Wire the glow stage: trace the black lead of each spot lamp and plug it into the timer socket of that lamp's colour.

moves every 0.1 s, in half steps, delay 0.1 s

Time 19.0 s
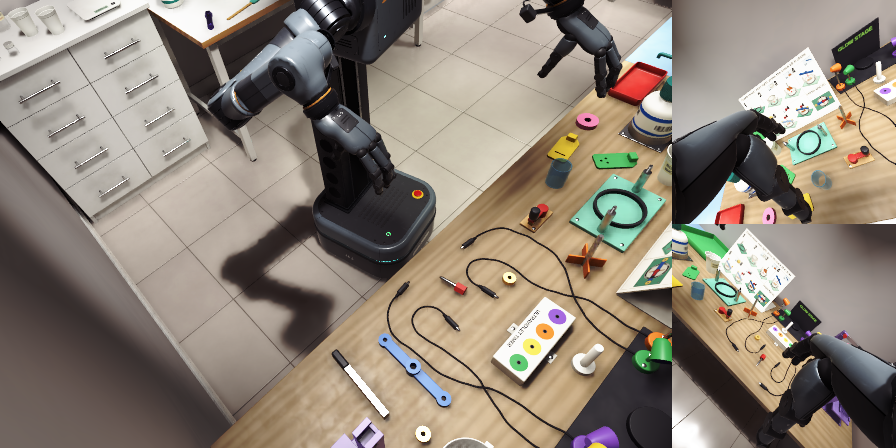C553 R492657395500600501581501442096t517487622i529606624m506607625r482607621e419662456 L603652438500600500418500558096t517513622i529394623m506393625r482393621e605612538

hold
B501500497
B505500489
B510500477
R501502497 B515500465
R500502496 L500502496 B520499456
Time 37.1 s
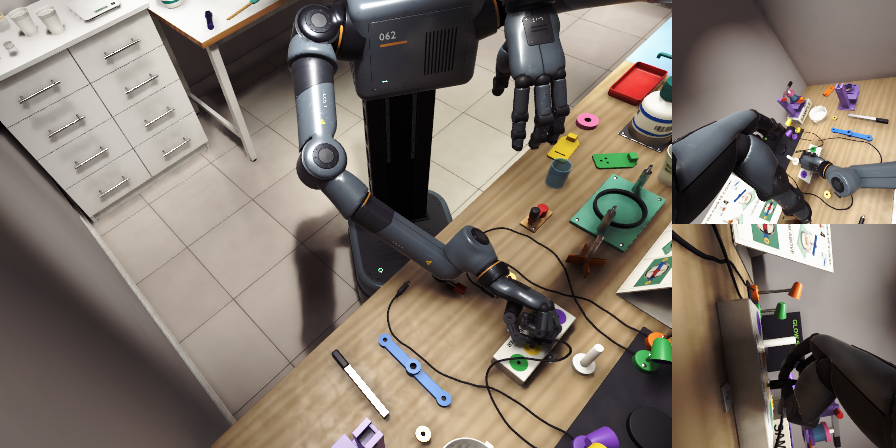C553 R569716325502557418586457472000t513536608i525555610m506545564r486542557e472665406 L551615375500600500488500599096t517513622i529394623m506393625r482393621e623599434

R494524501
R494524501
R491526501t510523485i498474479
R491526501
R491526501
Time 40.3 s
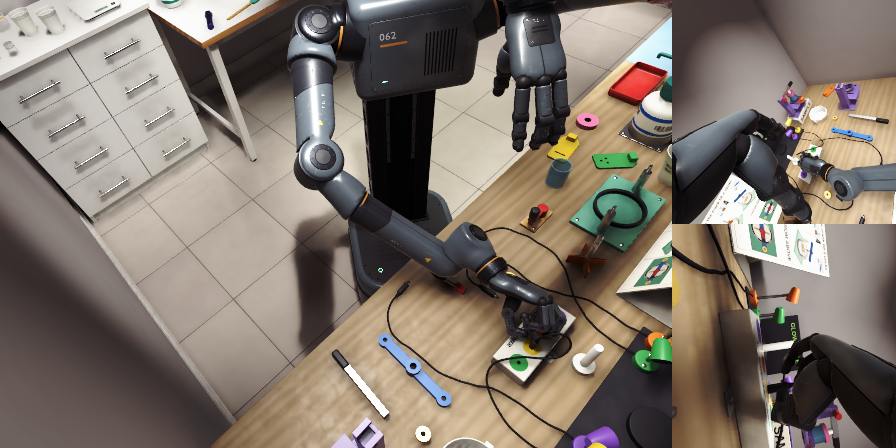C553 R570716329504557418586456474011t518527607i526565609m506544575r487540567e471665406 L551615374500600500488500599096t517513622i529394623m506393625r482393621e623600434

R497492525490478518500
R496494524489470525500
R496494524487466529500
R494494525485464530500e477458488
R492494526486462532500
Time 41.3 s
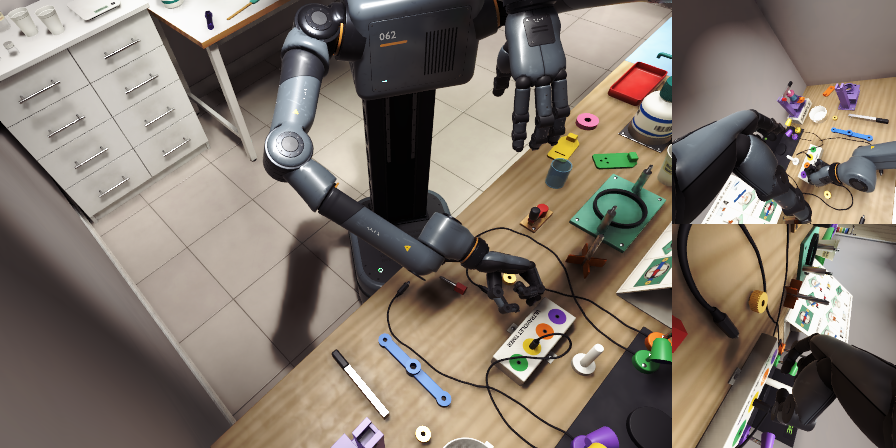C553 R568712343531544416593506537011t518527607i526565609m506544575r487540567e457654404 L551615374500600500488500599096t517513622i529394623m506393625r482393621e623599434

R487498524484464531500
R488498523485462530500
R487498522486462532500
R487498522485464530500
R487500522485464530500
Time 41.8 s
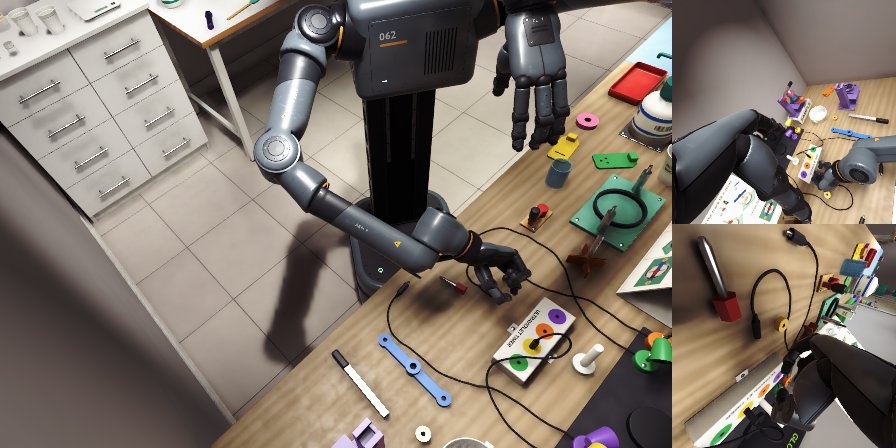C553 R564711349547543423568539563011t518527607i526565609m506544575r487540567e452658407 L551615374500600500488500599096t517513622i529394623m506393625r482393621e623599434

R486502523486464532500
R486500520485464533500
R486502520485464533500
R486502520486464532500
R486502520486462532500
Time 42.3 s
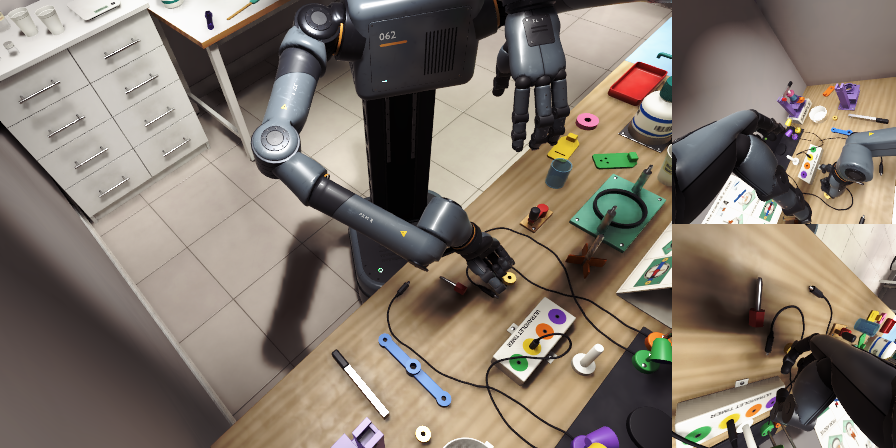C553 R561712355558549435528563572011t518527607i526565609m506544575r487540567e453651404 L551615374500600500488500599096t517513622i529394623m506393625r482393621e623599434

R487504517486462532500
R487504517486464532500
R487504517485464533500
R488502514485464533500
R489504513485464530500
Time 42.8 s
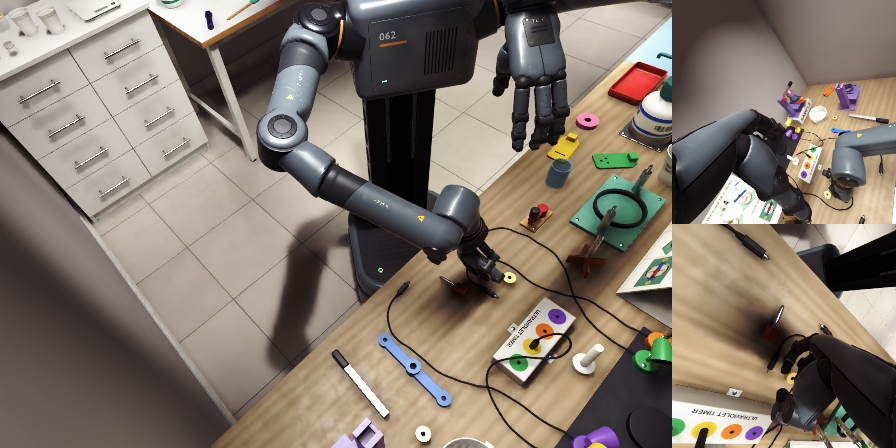C553 R557714361563559449482575564011t518527607i526565609m506544575r487540567e457643401 L551615374500600500488500599096t517513622i529394623m506393625r482393621e623599434

R489506513486464532500
R488504512485464533500
R490504511484464531500
R492506510486464532500
R492506507486464532500
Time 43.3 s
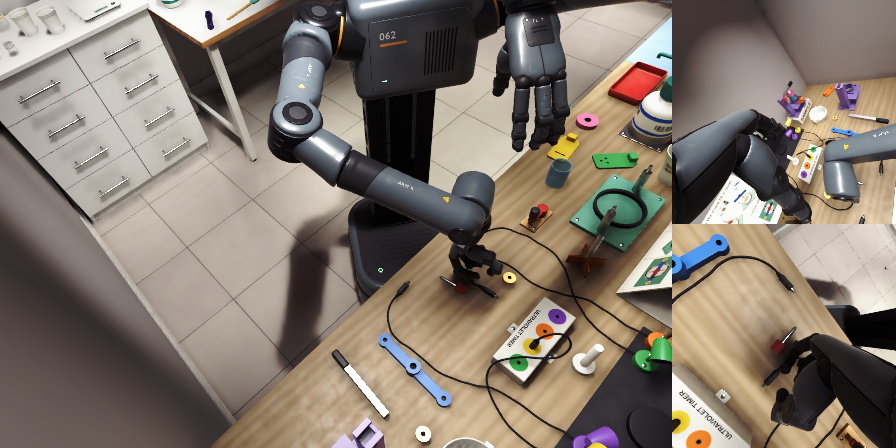C553 R554716365559570461441571539011t518527607i526565609m506544575r487540567e464636399 L551615374500600500488500599096t517513622i529394623m506393625r482393621e623599434

R492506507485464533500
R494506506485464533500
R496506505484464531500
R498506504485464530500
R498506504486464532500
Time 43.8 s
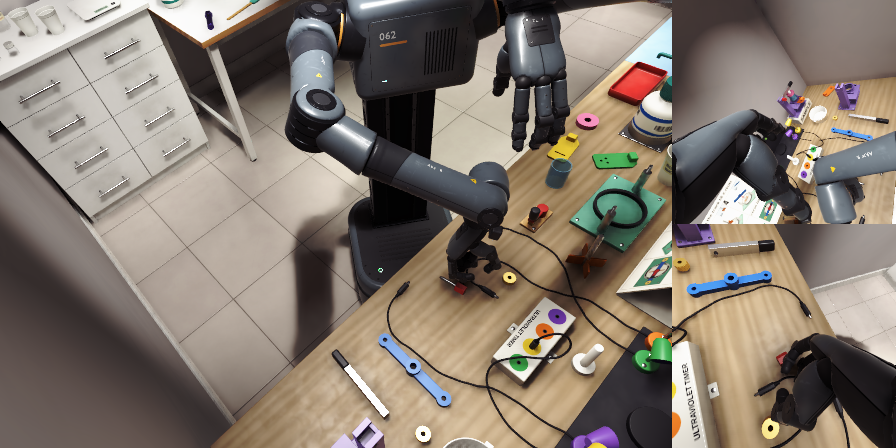C553 R552718366550581469416554507011t518527607i526565609m506544575r487540567e474630399 L551615374500600500488500599096t517513622i529394623m506393625r482393621e623599434

R497504499485464533500
R499504498484464531500
R500504500485464530500
R500504500487468529500
R500502500488474523500
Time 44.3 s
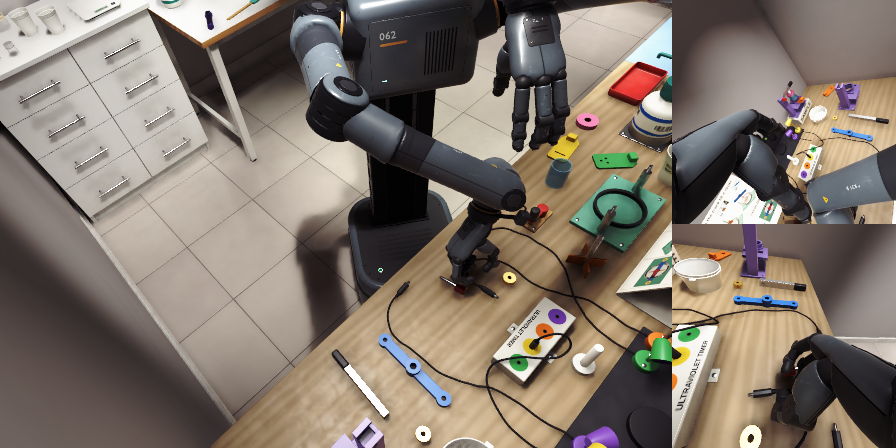C553 R551720367533590472409523467011t518527607i526565609m506544575r487540567e485626400 L551615374500600500488500599096t517513622i529394623m506393625r482393621e623599434

R500500500490480518500
R500500500494486513500
R500500500497490507500
hold
R500500500
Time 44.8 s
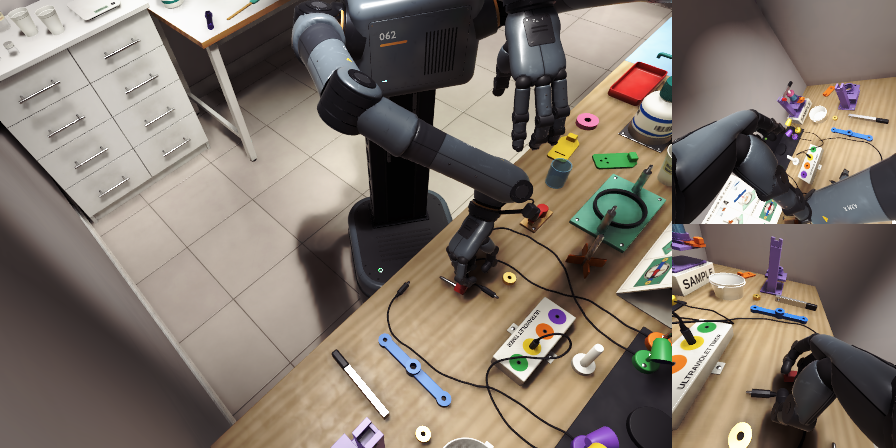C553 R551720366526592470413509452011t518527607i526565609m506544575r487540567e490624401 L551615374500600500488500599096t517513622i529394623m506393625r482393621e623599434

hold
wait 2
R508514493500504500500
R512526486498506501500
R516532483499506503500 L500500500
R514534485500506500500
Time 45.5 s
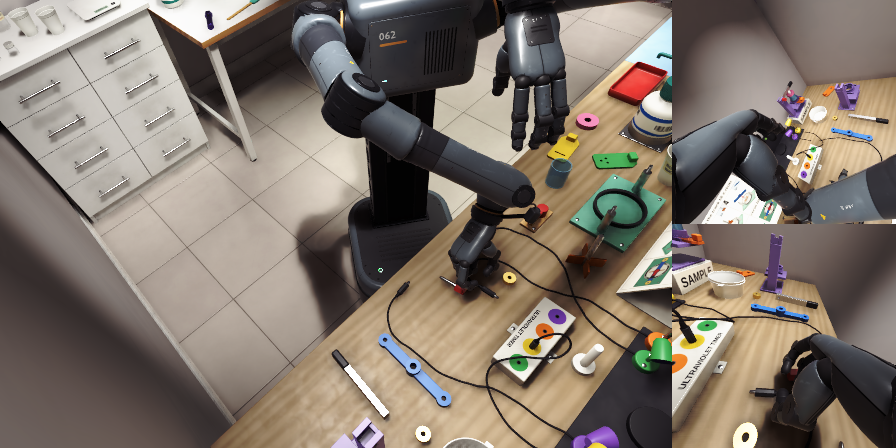C553 R552723365525592469412509454011t518527607i526565609m506544575r487540567e493627402 L551615374500600500488500599096t517513622i529394623m506393625r482393621e623599434

R510532489500504500500
R506528494500502500500
R503524498
R502528499501500497500
R502530499
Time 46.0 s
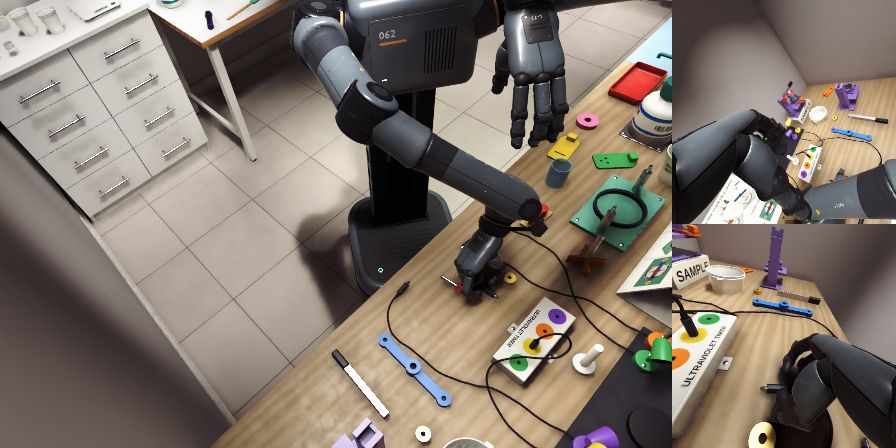C553 R555728362522592468410507457011t518527607i526565609m506544575r487540567e498633403 L550615375500600500488500599096t517513622i529394623m506393625r482393621e623599434

hold
hold
hold
R503526498
R503520498
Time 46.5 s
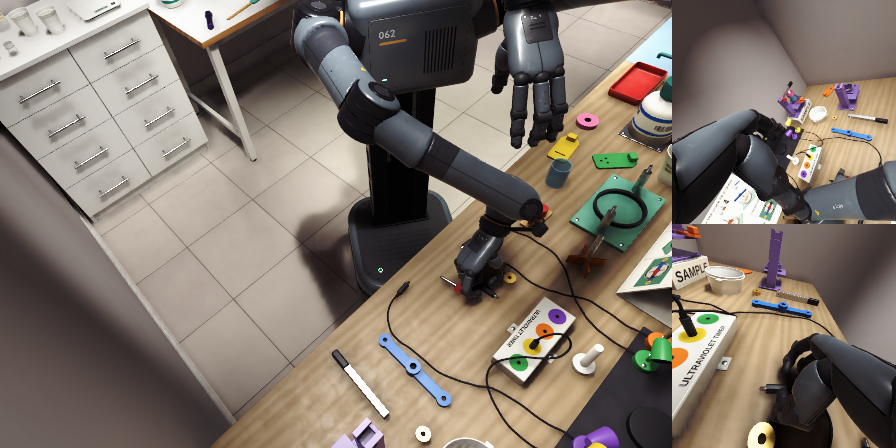C553 R554728362521592467410505458011t518527607i526565609m506544575r487540567e498634403 L551615375500600500488500599096t517513622i529394623m506393625r482393621e623599434

R503512498
R502508499m500500501
R502508499
hold
R500508500
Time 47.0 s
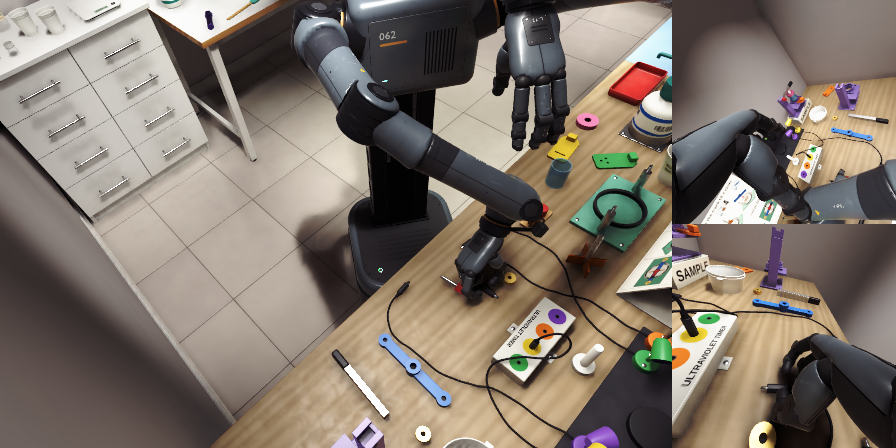C553 R555728362522592468410507457011t518527607i526565609m506544575r487540567e498633403 L551615374500600500488500599096t517513622i529394623m506393625r482393621e623599434

hold
Rm500501500
R501500497500500500500
R500496500m500501499
R500492500500502496500
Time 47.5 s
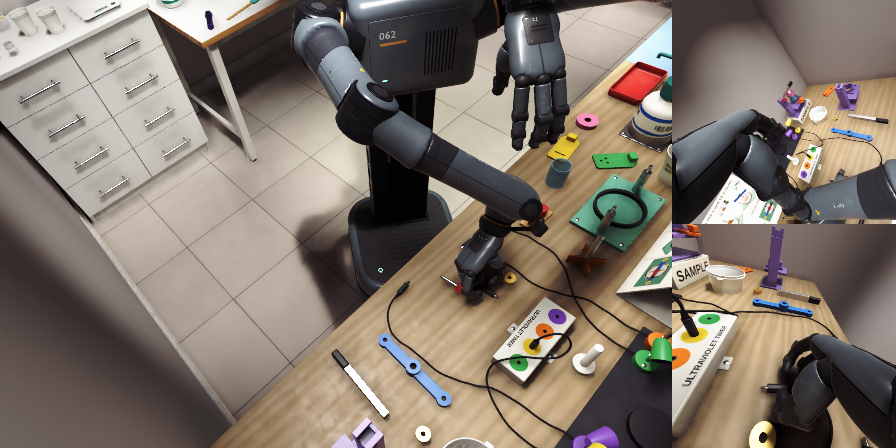C553 R555728362522592468410507457011t518527607i526565609m506544575r487540567e498633403 L551615375500600500488500599096t517513622i529394623m506393625r482393621e623599434

R503492498500512496500m500499500
R509494495501524497500m500499500
R513498494502530499500
R513500494500532500500
R513500494499532498500
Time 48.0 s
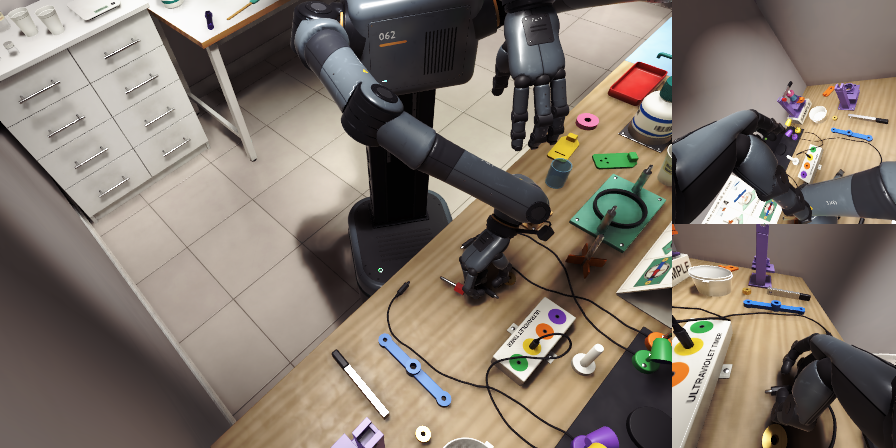C553 R556726361519592465404509472011t518527607i526565609m506544575r487540567e501635404 L551615374500600500488500599096t517513622i529394623m506393625r482393621e623599434

R511500495499528498500
R505500497502518499500
hold
R500500500
hold
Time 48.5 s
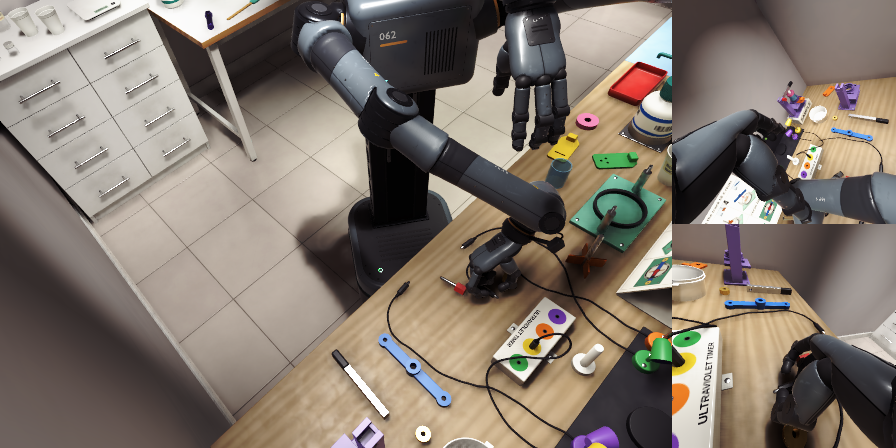C553 R558726360512592463401510492011t518527607i526565609m506544575r487540567e507640408 L551615374500600500488500599096t517513622i529394623m506393625r482393621e623599434

hold
hold
R500504500498504501500
R500508500497508502500
R500512500
R499512498
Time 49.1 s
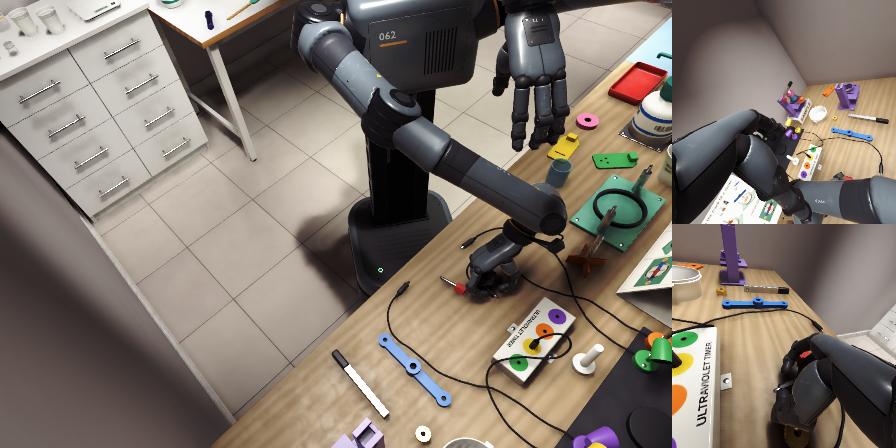C553 R558728360510592461400509495011t518527607i526565609m506544575r487540567e508641409 L551615374500600500488500599096t517513622i529394623m506393625r482393621e623599434

R500512500500502500500e498518504
R499510498e499520503
R500510500e498512504
R500510500e499512503
R500510500e498508504
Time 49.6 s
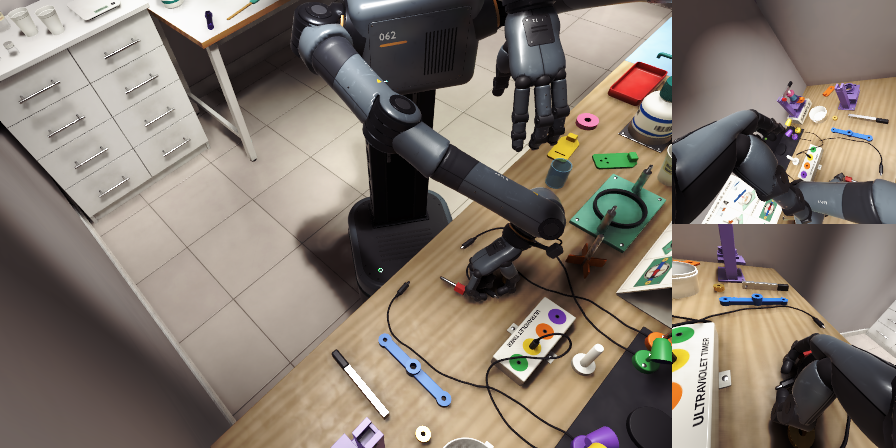C553 R558730359509592461400509496011t518527607i526565609m506544574r487540567e509645410 L551615374500600500488500599096t517513622i529394623m506393625r482393621e623599434

R500498500e502498499 L500500500
Rm500500502
Rm500500501
hold
hold
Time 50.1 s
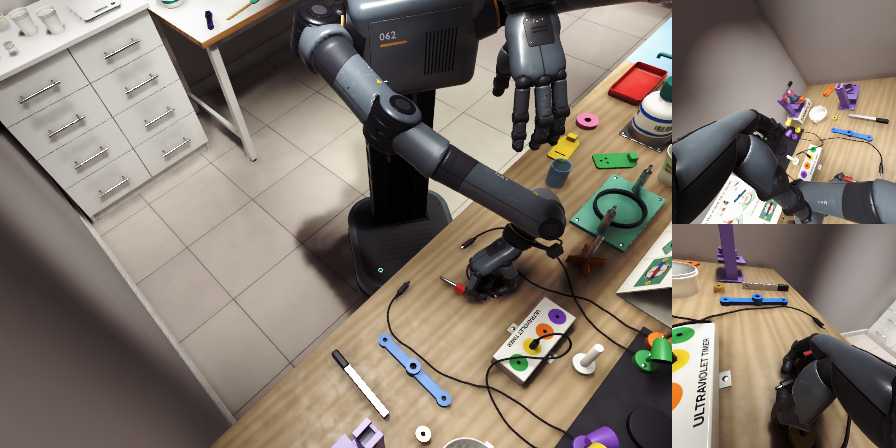C553 R558730359509592461400508496011t518527607i526565609m506544575r487540567e509645410 L551615374500600501488500599096t517513622i529394623m506393625r482393621e623599434

hold
hold
hold
hold
Rt500505500i500496500
hold
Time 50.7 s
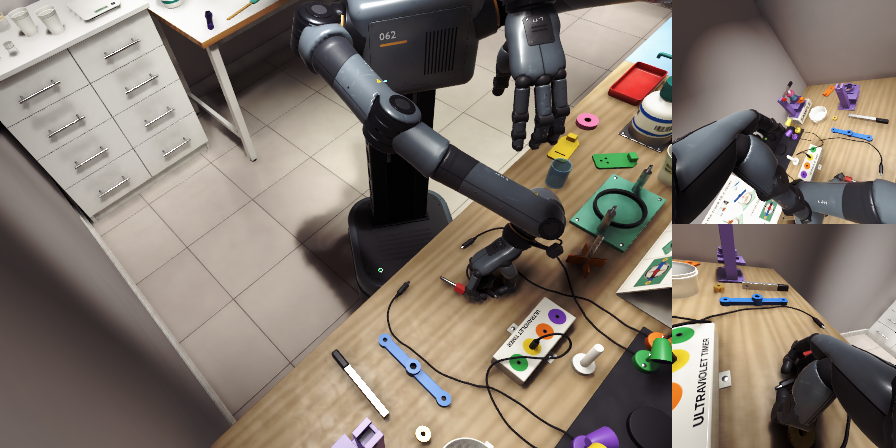C553 R558730359509592461400509496011t518527607i526565609m506544575r487540567e509645410 L551615374500600500488500599096t517513622i529394623m506393625r482393621e623599434

Ri500496500
Ri500495500
Rt499496500
Ri499495500
Ri500495500
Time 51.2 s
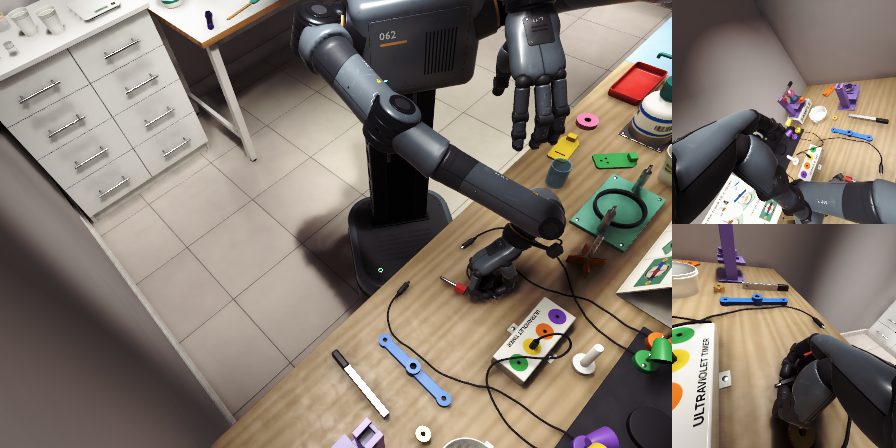C553 R558730359509592461400509496003t518531607i525558609m506544575r487540567e509645410 L551615374500600500488500599096t517513622i529394623m506393625r482393621e623599434

Rt500499500i500495500
Ri499495500
Rt500502499i500499499
Rt501504499i500499498m500500497r500500497
Rt501503499
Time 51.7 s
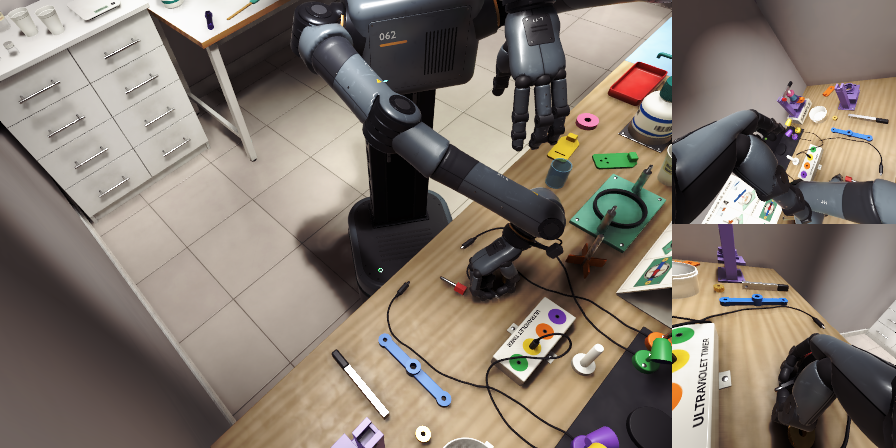C553 R558730359509592461400509496004t517528607i524553609m506544575r487540567e509645410 L551615374500600500488500599096t517513622i529394623m506393625r482393621e623599434

R502500499t501503500i500498499m500500497r500500497
R506500494t500502500i500497499m500500497r500500497
R511500487m500500497
R515500482t500502500i500496499m500500497r500501498e515518517
R515500479t501503500
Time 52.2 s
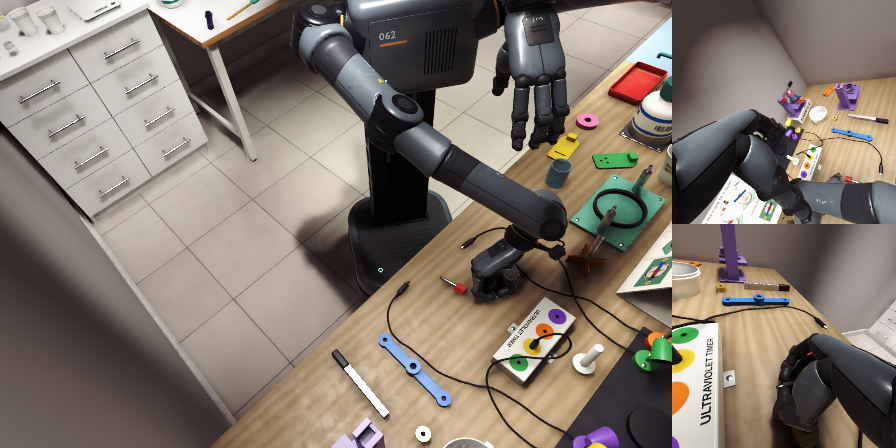C553 R559730358509592461400509496001t517531607i524553609m506544570r487540562e511646411 L551615374500600500488500599096t517513622i529394623m506393625r482393621e623599434

R514500480t501503499r500501498
R511500484t501504499i500495498m500500499
R507500489t501505499m500501498r500501498
R503500493
Ri500496498
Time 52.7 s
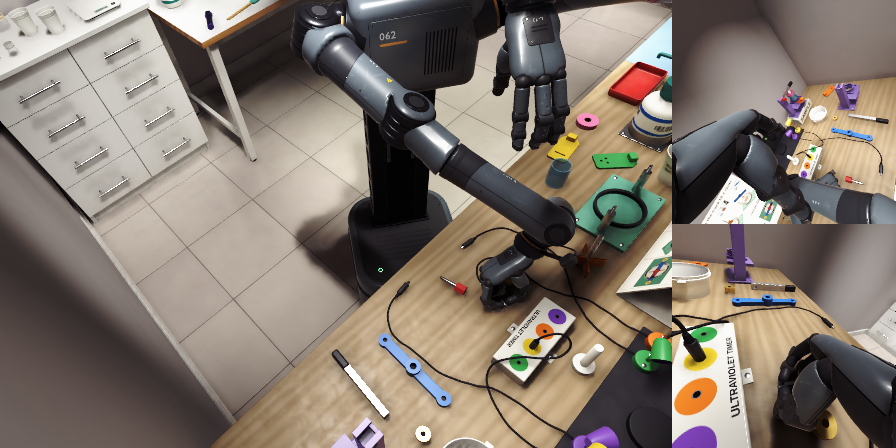C553 R563730353509592461400508496000t517532607i524551609m506544567r487541560e517650417 L551615374500600500488500599096t517513622i529394623m506393625r482393621e623599434

Rt501504499i500496498m500500499r500500499
Rt500502499i500498499
Rt500503499
Rt500501499i500499499
Rt501500500i500500499
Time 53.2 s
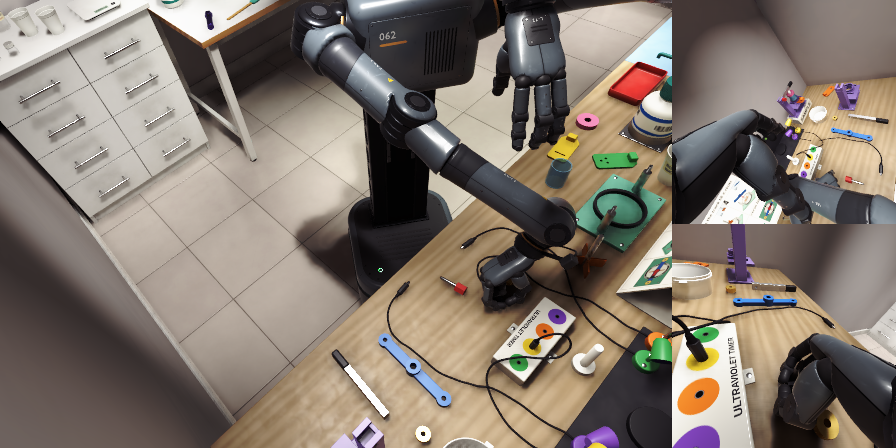C553 R563730353509592461400509496000t517533607i524549608m506545566r487542558e517650417 L551615374500600500488500599096t517513622i529394623m506393625r482393621e623599434

Rt500499500i500501500
Rt500498500i500502500
Rt500497500i500503500
Rt500496500i500503500
Rt500492501i501512501m500499504r500499503
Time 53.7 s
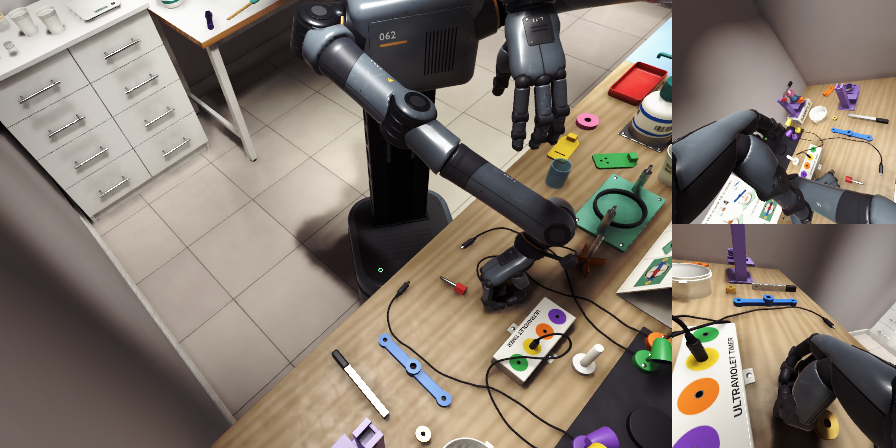C553 R563730353509592461400509496000t517532607i524551608m506545566r487542558e517650417 L551615374500600500488500599096t517513622i529394623m506393625r482393621e623599434

Rt500492501i501512501m500500506r500497505
Rt500496500m500500506r500499508
Rt500501500m500500505r500500507
R500498500t500503500r500501506
R500494500t500503500i500501500m500500502r500500501
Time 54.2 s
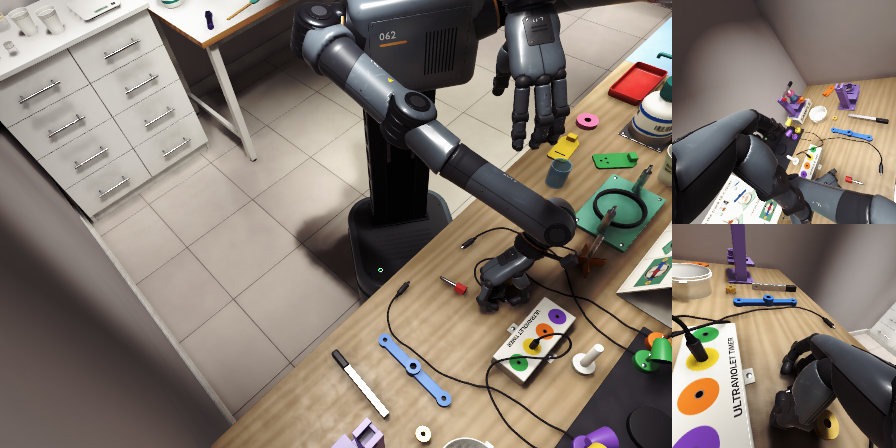C553 R563730353509592461400509496013t518524608i526564609m506544573r487540566e517650417 L551615374500600500488500599096t517513622i529394623m506393625r482393621e623599434

R499484505r500500499e475496482
R494474518
R487468529
R482468539
R482472539
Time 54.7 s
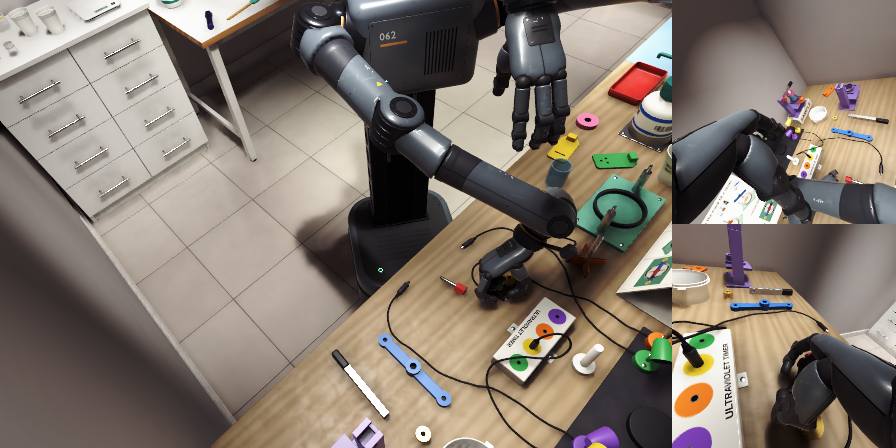C553 R562725357510592461400509496011t518527608i526565609m506544575r487540567e509647411 L551615374500600500488500599096t517513622i529394623m506393625r482393621e623599434

R486480532
R493488519
hold
hold
hold
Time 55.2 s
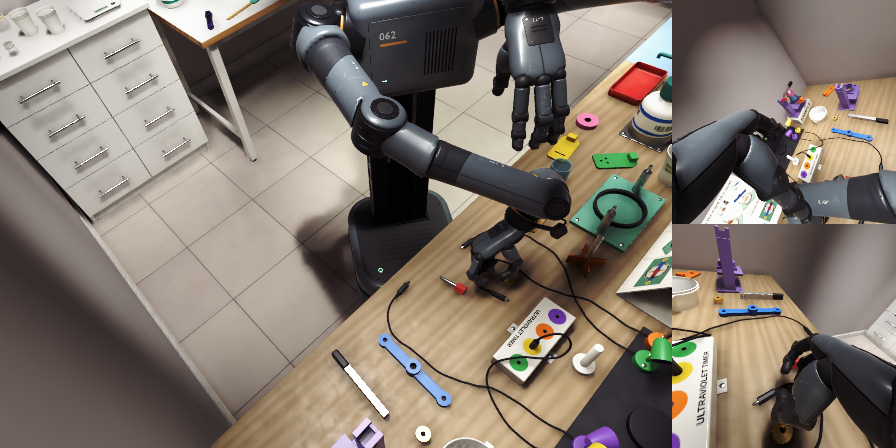C553 R558720363510591461400509496011t518527608i526565609m506544575r487540567e502644406 L551615374500600500488500599096t517513622i529394623m506393625r482393621e623599434

hold
hold
R506510494502502499500t499497500i500503500
R511520487502504499500
R511524487500504500500t500498500
R509524488498504501500
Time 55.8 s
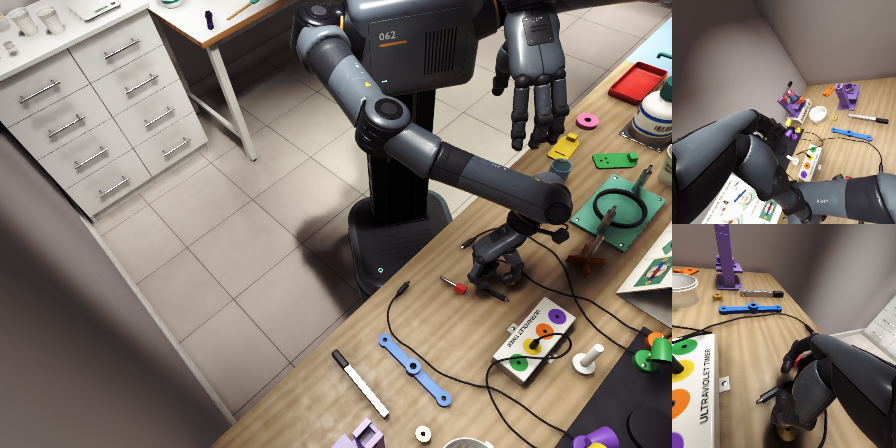C553 R560722362509592462400509498014t517525608i526567609m506544575r487540567e505645408 L551615374500600500488500599096t517513622i529394623m506393625r482393621e623599434

R506520491500504500500
R504514495
hold
hold
hold
